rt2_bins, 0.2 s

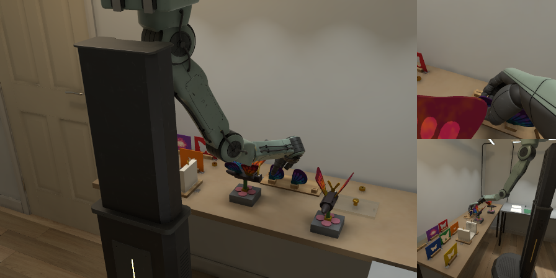R 673 -108 78, 8 44 -89, 100 -3 7, 20, tips 20 37 148, 31 75 149, 9 76 149, -14 48 80. Base. Camera -949 -669 1015, 80 43 -42, 46 -89 -4

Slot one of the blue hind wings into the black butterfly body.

0 128 128 128 128 128 128 227 128 130 128 128 127 128 128 126 128 128 128 128 128 128 128
